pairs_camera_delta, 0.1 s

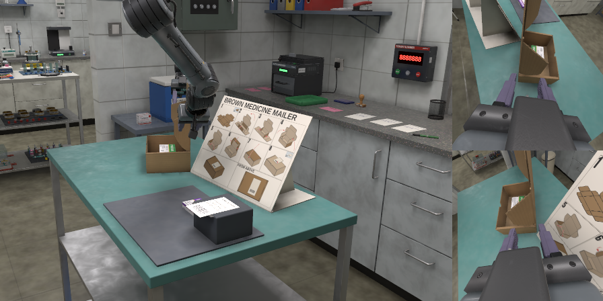R -124 -81 1531, -23 36 90, 97 -3 26, 46. L -181 -187 1874, 1 82 -57, -100 -3 -6, 46. Base. Camera 560, 1 -96 -29

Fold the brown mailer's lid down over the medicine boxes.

R: position x=+3 y=-2 z=+6 rotation rx=-0.1 ry=+0.0 rz=+0.0 | L: position x=+5 y=+1 z=-4 rotation rx=+0.0 ry=-0.1 rz=+0.0 | base forward=+0 left=+0 turn_left=+0.0
